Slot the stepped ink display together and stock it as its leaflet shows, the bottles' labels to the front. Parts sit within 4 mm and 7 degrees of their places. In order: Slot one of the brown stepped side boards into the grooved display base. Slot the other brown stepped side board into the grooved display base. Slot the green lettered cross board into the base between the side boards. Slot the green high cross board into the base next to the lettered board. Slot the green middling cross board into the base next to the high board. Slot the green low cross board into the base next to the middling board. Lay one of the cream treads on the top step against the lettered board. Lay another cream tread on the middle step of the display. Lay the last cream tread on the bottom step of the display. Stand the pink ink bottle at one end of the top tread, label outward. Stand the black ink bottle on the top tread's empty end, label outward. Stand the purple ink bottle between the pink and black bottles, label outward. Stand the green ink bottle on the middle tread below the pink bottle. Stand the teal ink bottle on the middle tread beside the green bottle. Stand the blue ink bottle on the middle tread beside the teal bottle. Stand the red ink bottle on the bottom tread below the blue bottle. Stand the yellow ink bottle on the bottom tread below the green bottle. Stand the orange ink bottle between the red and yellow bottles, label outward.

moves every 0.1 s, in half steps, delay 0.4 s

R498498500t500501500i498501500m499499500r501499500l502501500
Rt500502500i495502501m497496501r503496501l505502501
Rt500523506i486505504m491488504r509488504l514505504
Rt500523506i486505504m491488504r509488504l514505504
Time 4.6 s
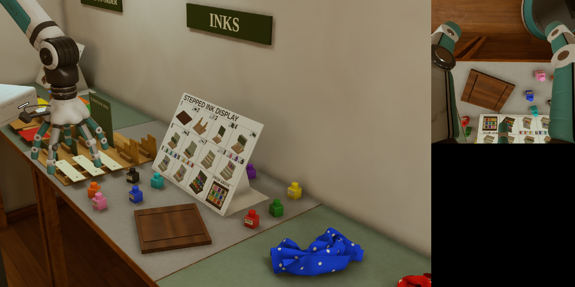C523 R411620518500600500525500597158t500410647i585472647m553573647r447573647l415472647e342498563

Rt500523505i486504503m491488503r509488503l514504503
Rt500524502i487504502m491488502r509488502l513504502
Rt500524501i490503501m491488502r509488502l510503501
Rt500523499i492503500m491488501r509488501l508503500
Rt500523496i494502499m491488500r509488500l506502499
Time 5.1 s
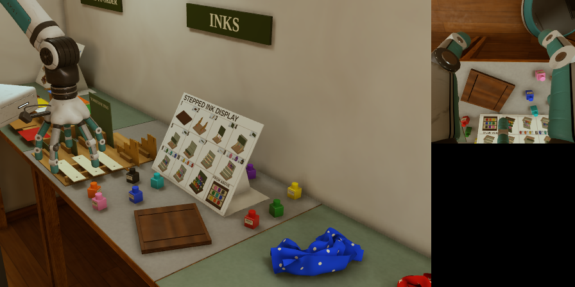C523 R412620518500600500525500597136t500428652i574476650m546563650r454563650l426476650e342498563

Rt500523494i494502499m491488499r509488499l506502499
Rt500518494i495502499m492488499r508488499l505502499
Ri495502499m492488498r508488498l505502499
Ri495502499m492489498r508489498l505502499
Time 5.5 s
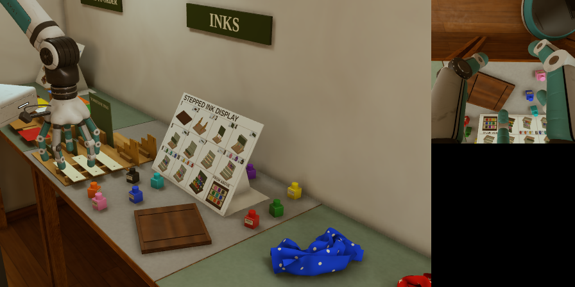C523 R412620518500600500525500597093t500457654i561480651m535549652r465549652l439480651e342498563

Ri495501499m493490498r507490498l505501499
Ri495501498m493491498r507491498l505501498
R496498500i496501498m494491498r506491498l504501498
R494498500i496501498m494491498r506491498l504501498
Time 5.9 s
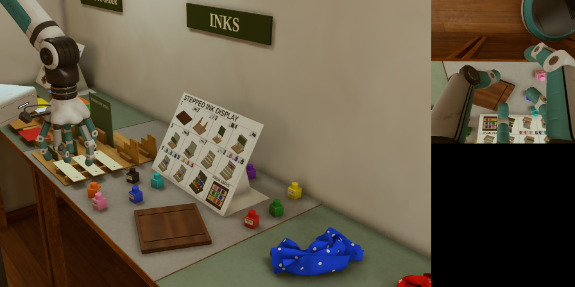C523 R412620518500600500525500597054t500481647i554483650m525534651r475534651l446483650e342498563

Ri497501498m495493498r505493498l503501498
Ri498501499l502501499
hold
hold
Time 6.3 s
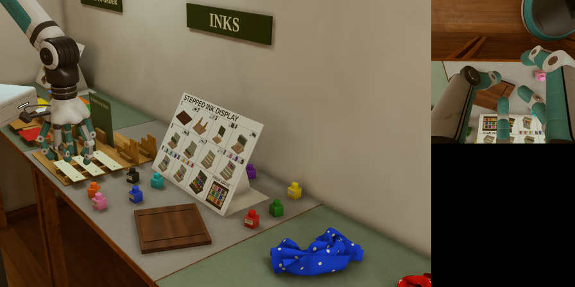C523 R412620519500600500525500597034t500482647i548484648m517523649r483523649l452484648e342498563

B500500501
B501498506
B502495516
R498498498 B503492527
B505488537
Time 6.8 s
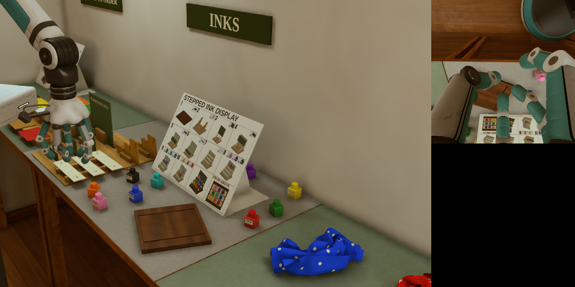C523 R411620518500600500525500597023t500482647i545486647m512516647r488516647l455486647e341498563

B506485546
B507483555
B508481562
B510479569
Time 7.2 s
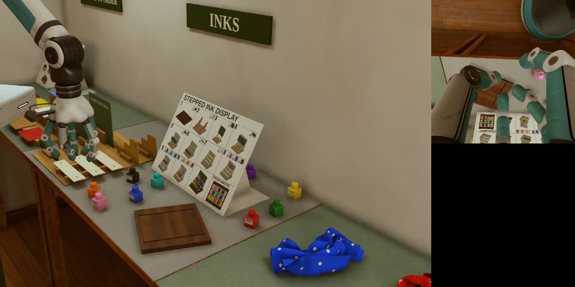C523 R414620522500600500521500598023t500482647i545486647m512516647r488516647l455486647e343498563

B511478574
B511477577
B511477579
B511476579
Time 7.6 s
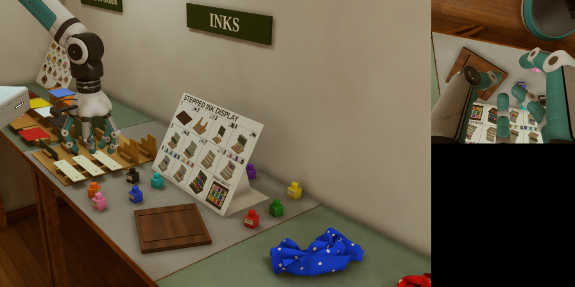C523 R424620533500600500505500600023t500482647i545486647m512516647r488516647l455486647e347498563

B511476578
B510477576
B510479572
B509480566
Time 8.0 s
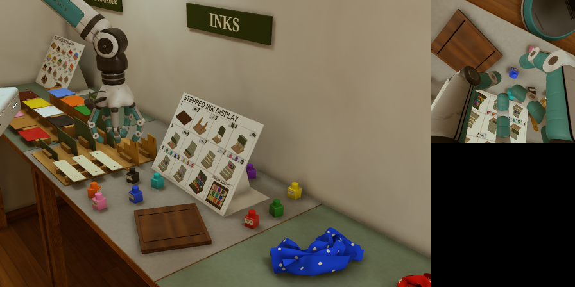C523 R435620552500600500482500598023t500482647i545486647m512516647r488516647l455486647e353498564

B508482560
B507484552
B506487543
B504490533
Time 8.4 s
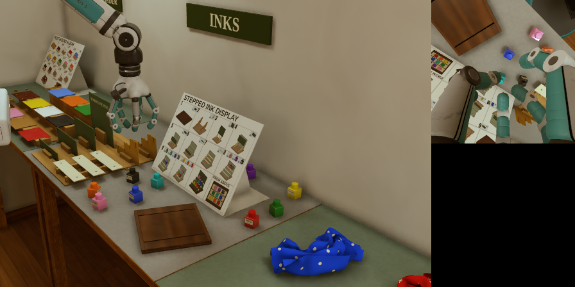C523 R442620573500600500460500592023t500482647i545486647m512516647r488516647l455486647e359498566

B502493523
B501497512
hold
hold
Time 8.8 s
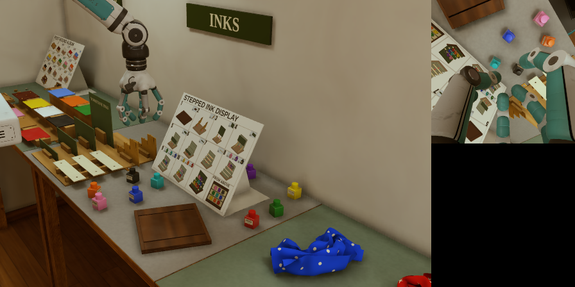C523 R443620589500600500446500584023t500482647i545486647m512516647r488516647l455486647e363498568

hold
hold
R493506511500508500500
R486514527500520500500
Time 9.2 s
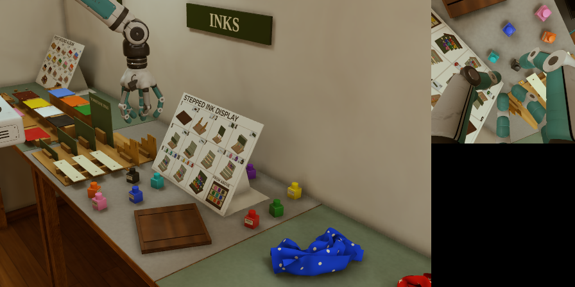C523 R443620593500600500442500581023t500482647i545486647m512516647r488516647l455486647e364498569

R478528552500536500500
R469538572500548500500
R463544584500556500500
R460548590502560499500
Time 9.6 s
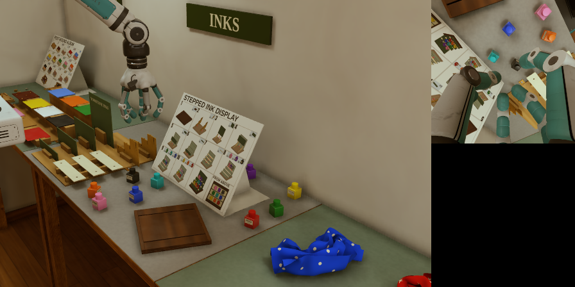C523 R443620594500600500444500583023t500482647i545486647m512516647r488516647l455486647e364498569

R461548591502562499500
R461548591502562499500
R463548590503562500500
R463548590503562500500
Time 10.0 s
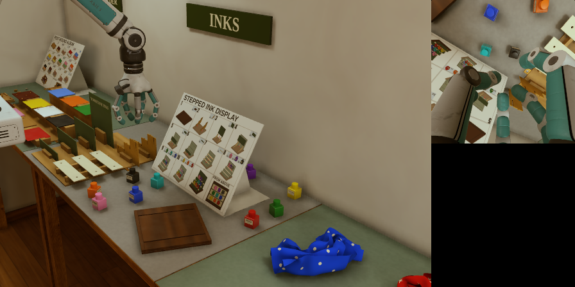C523 R436628609500600499474501597023t500482647i545486647m512516647r488516647l455486647e366500575

R463548590501562502500
R461548591500562500500
R462546586502558499500
R467542576503554500500
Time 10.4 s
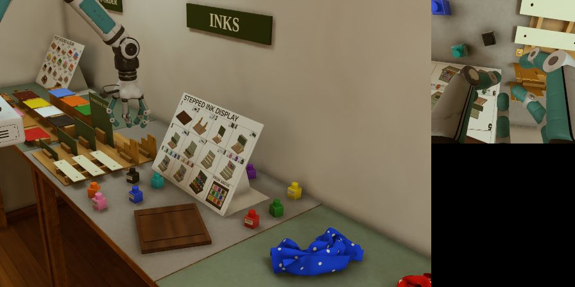C523 R429638627500600499514501599023t500482647i545486647m512516647r488516647l455486647e370505586

R476530556503540500500
R485518535503526500500
R493506516503514500500
hold
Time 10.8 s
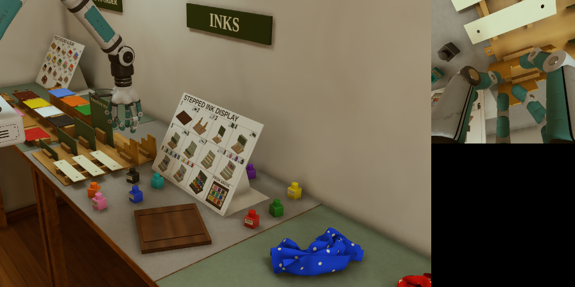C523 R421649647500600499557501582023t500482647i545486647m512516647r488516647l455486647e372512600

R500498497
hold
hold
hold
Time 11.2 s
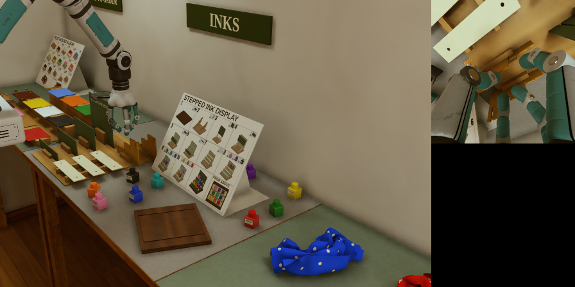C523 R416655659500600500577500564023t500482647i545486647m512516647r488516647l455486647e372517606

R507506489
R513516481500502500500
R512528483
R508540488500502500500
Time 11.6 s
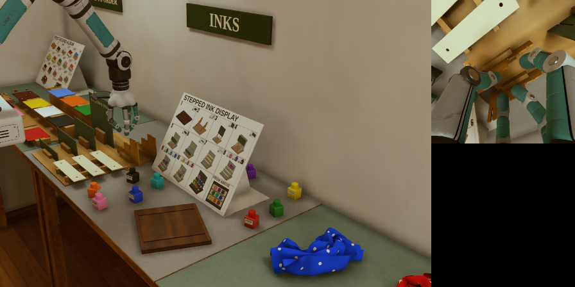C523 R416655659500600500577500564023t500482647i545486647m512516647r488516647l455486647e372517606

R504550492
R499552496
R499542498
R500528497
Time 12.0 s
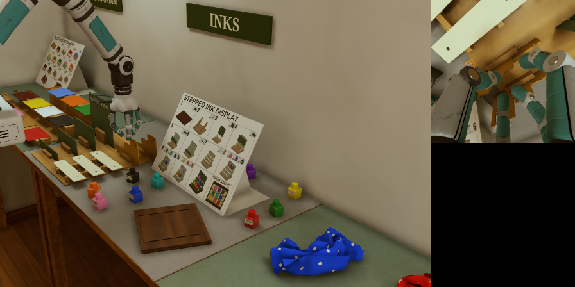C523 R418660657500600500578500563023t500482647i545486647m512516647r488516647l455486647e375519607

R499514496
hold
hold
hold
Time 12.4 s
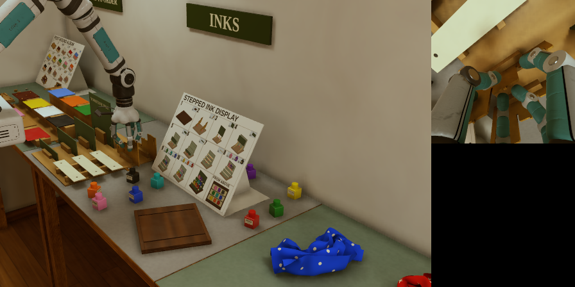C523 R418670656500600500578500562023t500482647i545486647m512516647r488516647l455486647e379525611

Rt500509500i492503500m496495500r504495500l508503500
Ri494502502l506502502
Rt500508500i494502502m496495500r504495500l506502502
Ri494502502m495494498r505494498l506502502
Ri494502501m495493497r505493497l506502501
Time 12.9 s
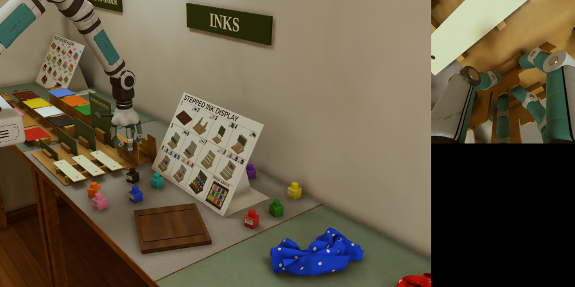C523 R418672656500600500578500562023t500482647i545486647m512516647r488516647l455486647e379526611

Ri493502500m494492496r506492496l507502500
Ri492502499l508502499
Rt500502499i491503499l509503499
Rt500503498i491503499l508503499
